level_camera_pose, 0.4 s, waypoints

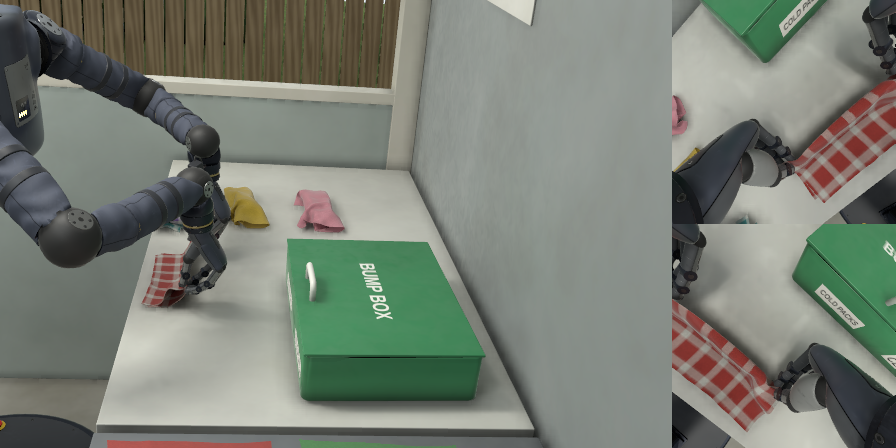R -235 781 1475, -50 87 -4, 84 50 21, 0, tips 14 38 125, 21 52 126, 5 52 125, -13 47 122, -28 49 109. L -253 781 1691, -50 87 -4, -87 -50 6, 0, tips 15 -39 125, 23 -52 126, 3 -51 125, -12 -47 122, -28 -49 110. Base. Camera 832, 3 39 92, 100 -8 0
R441695619450587496584550521000t500500500i500500500m500500500r500500500l500500500 L437695673450587496413450506000t500500500i500500500m500500500r500500500l500500500 B500500500

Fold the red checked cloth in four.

R448700619440580495578560520000t503522491i499487495m500495497 L444700673440580495420440506000t501478491i498512495m501505497
